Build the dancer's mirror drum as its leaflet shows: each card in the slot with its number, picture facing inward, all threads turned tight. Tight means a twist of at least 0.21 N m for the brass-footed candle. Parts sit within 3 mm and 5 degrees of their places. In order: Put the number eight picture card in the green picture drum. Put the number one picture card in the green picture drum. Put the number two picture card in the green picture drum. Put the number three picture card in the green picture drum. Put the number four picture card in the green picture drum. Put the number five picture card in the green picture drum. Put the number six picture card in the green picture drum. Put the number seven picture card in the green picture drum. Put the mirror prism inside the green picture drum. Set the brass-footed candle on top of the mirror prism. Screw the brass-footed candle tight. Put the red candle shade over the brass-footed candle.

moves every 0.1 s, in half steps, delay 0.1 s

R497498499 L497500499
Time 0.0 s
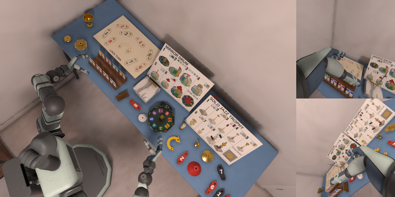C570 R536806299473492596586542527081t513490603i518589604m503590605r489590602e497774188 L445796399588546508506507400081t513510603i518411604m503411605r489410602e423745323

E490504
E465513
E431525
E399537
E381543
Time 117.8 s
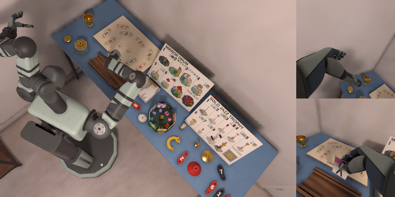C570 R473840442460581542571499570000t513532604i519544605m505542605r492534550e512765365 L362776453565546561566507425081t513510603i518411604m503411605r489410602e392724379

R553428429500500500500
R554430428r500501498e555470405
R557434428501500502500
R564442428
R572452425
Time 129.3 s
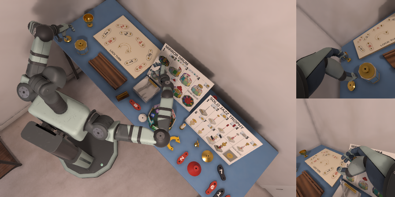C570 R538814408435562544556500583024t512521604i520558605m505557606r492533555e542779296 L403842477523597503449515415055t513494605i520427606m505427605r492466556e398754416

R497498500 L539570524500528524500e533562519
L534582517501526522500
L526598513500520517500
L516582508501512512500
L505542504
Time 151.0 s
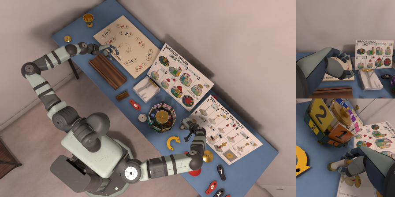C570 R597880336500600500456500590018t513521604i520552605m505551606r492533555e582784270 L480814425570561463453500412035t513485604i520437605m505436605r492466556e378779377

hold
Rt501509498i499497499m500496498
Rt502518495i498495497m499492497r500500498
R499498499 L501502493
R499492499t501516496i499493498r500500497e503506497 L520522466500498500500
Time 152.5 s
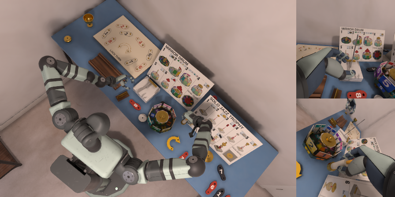C570 R591844338500600500444500583014t513523604i519551605m505549605r492535548e577763262 L506842388573559466458500409036t513485604i520436605m505437605r492466556e397780389

R441456514500462500500 L552558419500496497500
R441474514500462500500 L553560421500496497500
R441486514500462500500r500501499 L552564425499496499500
R439494513500462500500 L548576435
R441498514500462500500 L541586448501498499500
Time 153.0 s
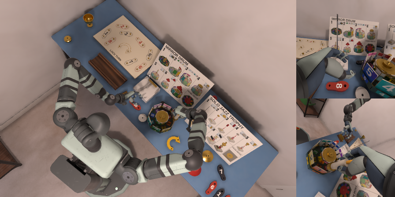C570 R576836342500600500419500559014t513523604i519551605m505549605r492536547e573755269 L521859368575558468462500408036t513485604i520436605m505437605r492466556e424794395

R441498514500462500500 L532596465
R441500514501464501500 L524596479e549584473
R442514513500466503500 L513560490
R449526511500462500500 L503522494
R467520507500440500500
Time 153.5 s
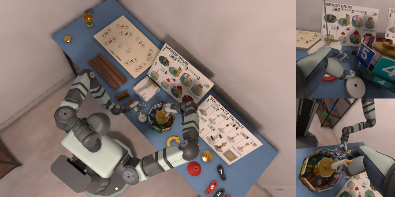C570 R561838346499600500404499529014t513523604i519551605m505549605r492536547e569754279 L528879362576558470462500407036t513485604i520436605m505437605r492466556e440815390

R487508501500418500500
R497500500501406499500t500520493
R499498499501404499500
R497498497500402500500
R497498497500402500500
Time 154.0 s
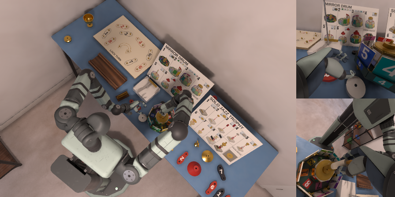C570 R558840346500600500411500454014t512523604i519551605m505549605r492536547e558755300 L528879362576558470462500407036t513485604i520436605m505437605r492466556e440815390

R499498499500404500500
R499498499501410499500e421514562
R499498499500440500500
hold
hold
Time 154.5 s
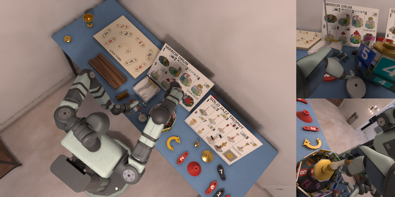C570 R558840347499600500462499407014t512523604i519551605m505549605r492536547e539757316 L528879362576558469462500407036t513485604i520436605m505437605r492466556e440815390

hold
hold
R497508500501500499500 L510508493499500499500
R499518504 L521514490499498499500
R500520503 L524514487
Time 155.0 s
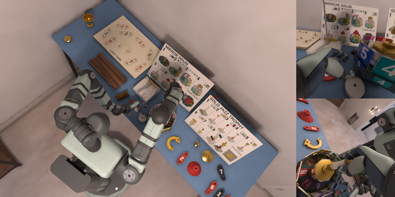C570 R558841347500600500462500407014t512523604i519551605m505549605r492536547e539757316 L529881361576557469462500407036t513485604i520436605m505437605r492466556e441816389

R501516501 L520510489
R499512499 L516506490
R497512497 L511502491
R499512496 L510500493
R499512496 L510500493
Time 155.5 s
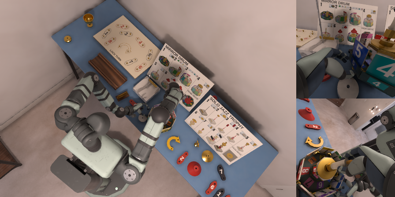C570 R559845348500600500462500407014t512523604i519550605m505549605r492536547e539760318 L534883359576557470463500407036t513485604i520436605m505437605r492466556e446818387

R500512497
hold
hold
hold
hold
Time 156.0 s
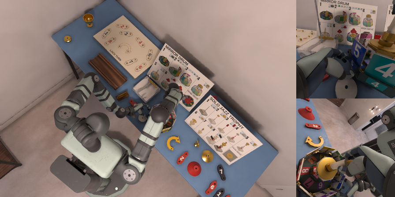C570 R558847347500600500462500407014t512524604i519551605m504549605r492536547e539761318 L535883359576557470463500407036t512485604i520436605m505437605r492466556e447819387

hold
hold
hold
Lt501500501i500501500
R500500500500510500500t500518494i499491497
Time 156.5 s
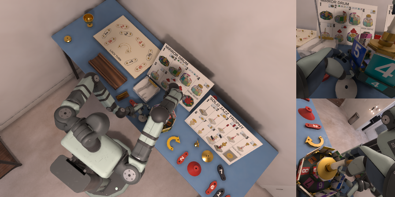C570 R558847347500600500462500407014t512524604i519551605m504549605r492536547e539761318 L535883359576557470463500407036t512485604i520436605m505437605r492466556e447819387

R500500500500530500500t500517495
R501500499500556500500t500516495i499492497
R501500499500584500500t501515496i499492498 Li501500500
R500500497500604500500t502515496i499493498m500489495 Lt502500500
R500500497500612500500
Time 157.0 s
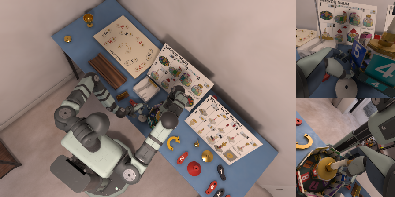C570 R558847348500600500425500434014t510524604i521550605m505550605r492536547e549761312 L535883359576557470463500407036t512485605i520437605m505437605r492466556e447819387

R500500500500614500500t503515496
R500498500500614500500t504515496 Lt502500499
R500498497500614500500
R500498497500612500500t504514496
R499498499500610500500 Lt502501500
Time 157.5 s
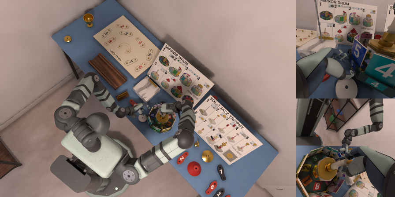C570 R558847348500600500404500529014t510524604i521550605m505550605r492536547e565756291 L535883359576557470463500407035t512485604i520436605m505437605r492466556e447819387

R499498499501612501500
R499498499501614501500
R497498497500612500500 Li499500500
R497500497499610501500
R497500497499608501500
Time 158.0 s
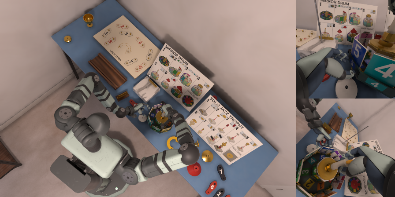C570 R559847348500600500474500596014t511523604i521550605m505549605r492536547e568750274 L535883359576557470463500407036t512485604i520436605m505437605r492466556e447819387

R497500497499606499500t505515496e455468548
R497500497499600499500 Lt503501501
R496500499500594500500
R496500499500594500500 Lt503501501i501500500
R496500499497596500500
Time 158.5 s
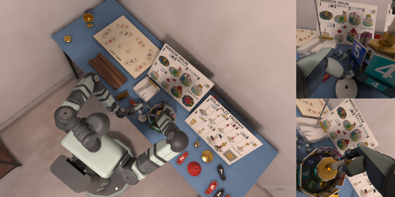C570 R559847348499600500560500580014t512523604i521550605m505549605r492536547e555741286 L535883359576557470463500407036t512485605i519436605m505437605r492466556e447819387

R497500497497602500500e415512591
R499502499499608499500
R496500499499610499500 Lt503501500
R496500499500614500500
R496500499500614500500
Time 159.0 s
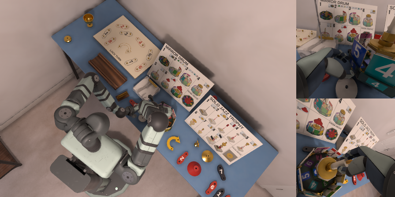C570 R559847347500600500600500499014t512523604i521550605m505549605r492536547e535744307 L535883359576557470463500407036t513485605i520437605m505437605r492466556e447819387

R496500499499612501500
R497500500499614501500
R497502500499614501500e485568547
R496502499499612501500e478564543
R497500500500612503500e480562537
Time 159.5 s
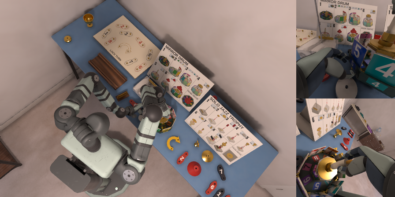C570 R559847347500600500553500415014t512523604i521550605m505549605r492536547e530757320 L535883359576557470463500407036t513485605i520437605m505437605r492466556e447819387

R497500500501612501500e499556527 Lt502500500
R497500500501612501500e524548513
R499500501500614503500t504515496i498492497e551534497
R500500500500612503500e576518477
R500498497500588503500e576508469 Lt501500500
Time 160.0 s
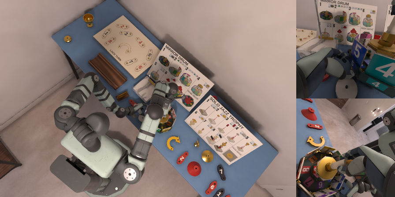C570 R558847348501600500456500410014t513523604i521551605m505549605r492536547e534769324 L535883359576557470463500407036t513486605i520437605m505437605r492466556e447819387

R500498497500546503500
hold
Lt501499500
Li499500500
hold
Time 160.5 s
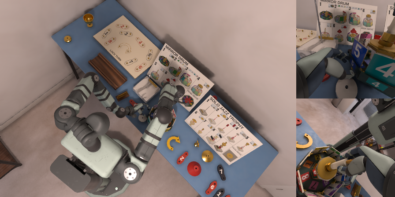C570 R558847348500600500431500427014t513523604i521550605m505549605r492536547e544770320 L535883359576557470463500407036t513485604i520437605m505437605r492466556e447819387

Re493510507
Rt503514496i498492497m500490495
R499500499500498500500t502507499i499496499m500495498e490512510 Li501500500
R500500497501494501500t499500500i501500500m499500500e487508510
R500500497501482501500t500499500i500501500m500501500e486496506
R499500499501468501500m500501500
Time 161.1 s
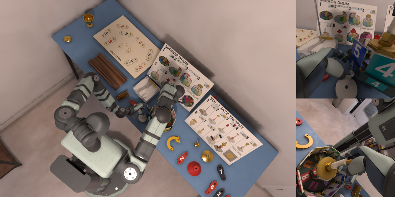C570 R558847348500600500433500426015t513522605i521551606m505550605r492536547e542771321 L535883359576557470463500407036t513485604i520436605m505437605r492466556e447819387

R499500499501442499500t500499500i499501500m500501500
R500500497503414500500t500498500i500501500m500501500
R500500497501394501500t500495500i500505500m500506500r500500501
R499498496500390500500t500494500i499509499m500511499r500499504
R499500496501388499500t500497500m500511499e448456493
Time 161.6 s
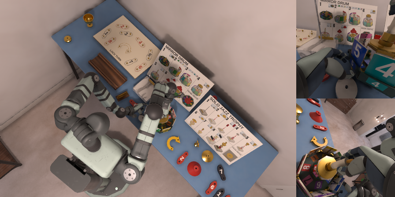C570 R558847348499600500487500401021t513520605i521555606m505553606r492536547e530765323 L535883359576557470463500407036t513485604i520437605m505437605r492466556e447819387

R499500496503388500500i499504500m500506500r500499504e477456483
R501500496503388500500t500501500i499500500m501500500r500499504e506458475
R501498496501390499500i500499500r500499504e521456467 Li499500500
R501498499501388499500i500499500m500498500r500499503e521454462
R501498499501388499500 Lt501500500
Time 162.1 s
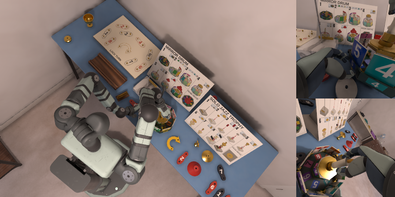C570 R558847348499600500577501436032t513517605i520561605m506562605r492534553e526752318 L535883359576557470463500407035t513485604i520436605m505437605r492466556e447819387

R500498497501388499500r500500501
R500498497503390500500 Li501500500
R501500499501390501500
R501500499501388501500 Lt502501500
R501498499503390500500e573480432
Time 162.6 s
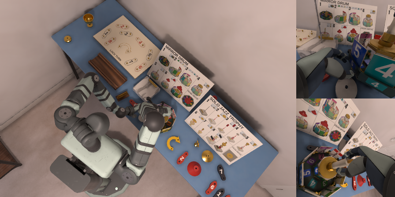C570 R558847348500600500595501531031t513518605i520561605m505561605r492534555e531740305 L535883359576557470463500407035t512484604i520437605m505437605r492466556e447819387

R500498497503394500500e555484439
R500498497503400500500e549494448
R500496500503402500500
R503496500501406501500
R504500499501400501500
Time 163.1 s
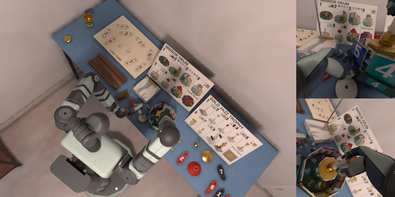C570 R558847348500600500531500595031t513518605i520561605m505561605r492534555e547737289 L535883359576557470463500407036t513485604i520437605m505437605r492466556e447819387

R503500497501392499500 Lt501501501
R501498499501388499500
R501498499500388500500 Li500499501
R501500499501388501500
R500500497501388501500
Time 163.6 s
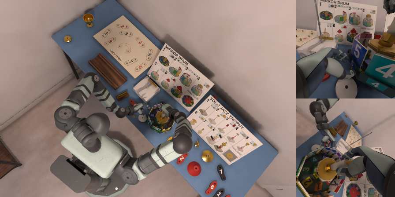C570 R558847348500600500441500581031t513518605i520561605m505561605r492534555e560746286 L535883359576557470463500407036t512485605i520437605m505437605r492466556e447819387

R499500496500390500500
R499500496501388499500
R500500497500388500500 Lt502500500
R500500497500390500500 Li500498500
R499500496499390499500
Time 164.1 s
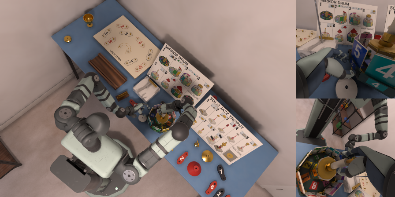C570 R559847348500600501400500491031t513518605i520561605m505561605r492534555e559759301 L535883359576557470463500407036t512485605i520437606m505437605r492466556e447819387

R499500496500388500500 Li500498499
R499500496500390500500 Li501499499
R500500497500396500500 Lt502500499
R497498497499434499500 Li500501500
hold
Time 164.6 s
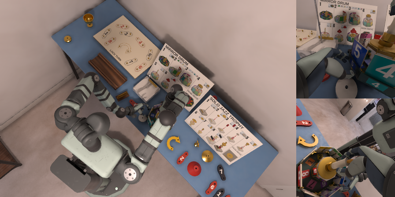C570 R559847348499600500452500412031t513518605i520561605m505561605r492534555e546767317 L535883359576557470463500407037t513485605i520435605m505437605r492466556e447819387

R501498496501498499500
Lt500499500r500500499
Lt500494500i500502500m500503500
Lt500489499i500505500m500505499r500500497
Lt501487498i500507499m500506498
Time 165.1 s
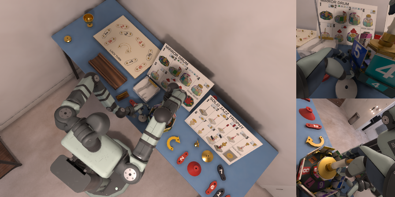C570 R558847348500600500463500407031t513518605i520561605m505561605r492534555e543767319 L535883359576557470463500407035t513484604i520436605m505437605r492466555e447819387

R500500494 Lt500493499i500505499m500503499r500500497
R500502494 Lt499509501i501497500m500495501r500500502
Li501495501
Li501494501
Lt500505501
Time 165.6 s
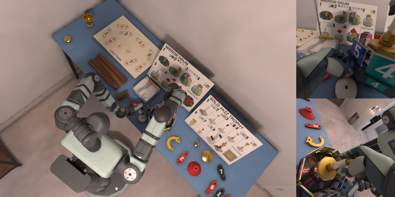C570 R559847348500600500462500407031t513518605i520561605m505561605r492534555e543767319 L535883359576557470463500407030t512481604i520438605m505438605r492466555e447819387

hold
Rt500504500i500497500m500497500 Lt501502501i500498501
Rt500505500i500495500m500495500
Rt500505500i500495500m500495500 Lt502502500
Rt500505500i500495500m500495500
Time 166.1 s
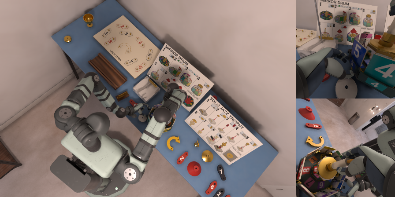C570 R558847348500600500462500407024t513521605i520557605m505557605r492534555e543767319 L535883359576557470463500407036t512485605i520435606m505436605r492466555e447819387

Rt500504500i500495500m500495500
Rt500504500i500495500m500495500 Lt502502500i501501499
Rt500501500i500499500m500499500
Rt500507498i500497499m500497498
Rt501513496i499494498m500495497r500500497 Li500501500
Rt501516494i499492497m500492496
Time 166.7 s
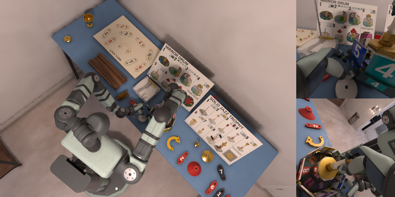C570 R558847348500600500462500407017t513524605i520554606m505554606r492534555e543767319 L535883359576557470463500407037t512486604i520435605m505436605r492466555e447819387

R499498496500512500500t501514495 Li500501500
R499498496500534500500t501515495i499491497m500491497r500500498 Lt502500500
R501498496500562500500r500500498 Li500501500
R499498496501588501500t502510497i499495498m499494498r500500498
R499498496501606501500i498495499r500500498 Li500502500
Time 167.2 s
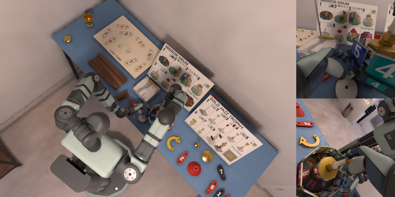C570 R559847348500600500442500419014t512526604i521552605m506554605r492534551e548766315 L535883359576557470463500407037t512486604i520436605m505436605r492466555e447819387

R499498496500610500500r500500498
R497498497500610500500r500501498
R497498500500610500500 Lt503499500
R497498500500610500500 Li500501500
R499498499500610500500t502511497r500501499 Lt503499501
